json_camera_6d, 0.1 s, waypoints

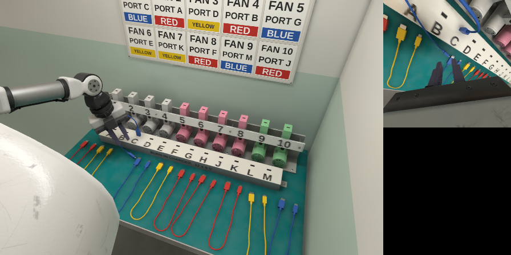R -239 38 882, 28 73 62, 87 -47 16, 23. Base. Camera 691, -1 -76 -65
{"arm": {"position": [-0.239, 0.038, 0.882], "rotation": [-0.413, -0.494, 0.765, 0.866, -0.472, 0.163], "gripper": 0.023}, "base": [0.000, 0.000, 0.000]}

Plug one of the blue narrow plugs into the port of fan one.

{"arm": {"position": [-0.235, 0.050, 0.897], "rotation": [-0.576, 0.010, 0.817, 0.652, -0.597, 0.467], "gripper": 0.023}, "base": [0.000, 0.000, 0.000]}
